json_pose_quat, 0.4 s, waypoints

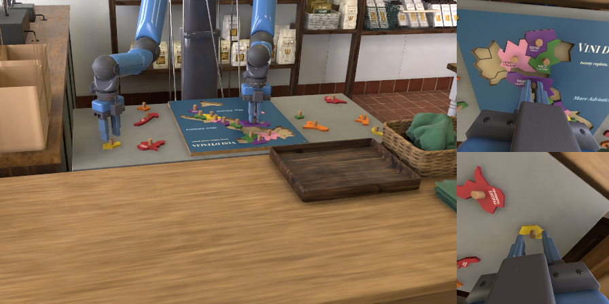R 480 -495 32, 0 0 -100, 56 -83 0, 37. L 522 -5 50, 0 0 -100, -21 -98 0, 12. Base. Camera 2019 -691 719, -84 33 -44, 35 94 4
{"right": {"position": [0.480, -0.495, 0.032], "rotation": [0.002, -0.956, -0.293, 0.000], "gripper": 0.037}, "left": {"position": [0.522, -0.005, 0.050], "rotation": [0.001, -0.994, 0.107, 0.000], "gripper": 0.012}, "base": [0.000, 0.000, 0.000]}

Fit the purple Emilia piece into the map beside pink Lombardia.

{"right": {"position": [0.481, -0.494, 0.026], "rotation": [-0.001, -0.957, -0.292, 0.000], "gripper": 0.028}, "left": {"position": [0.522, -0.005, 0.042], "rotation": [0.000, -0.994, 0.107, 0.000], "gripper": 0.000}}
